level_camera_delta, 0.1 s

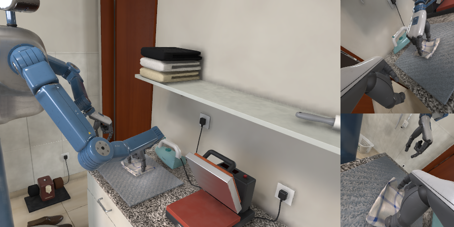R -152 827 1363, -2 100 1, -74 -2 67, 72, tips 21 3 177, 21 131 179, 9 62 94, -14 58 84, -30 58 76. L -393 738 1524, -1 100 0, -95 -1 -33, 24, tips 21 -35 177, 21 -98 178, 9 -62 105, -14 -57 93, -30 -56 84. Camera 862, 2 33 94, 100 -7 0

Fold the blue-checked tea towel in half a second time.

R500501500500500500501t500499500i500500500m500501502r499500502l500499502 L500500500500500500499t500501500i500500500m500500499r500500500l500500500
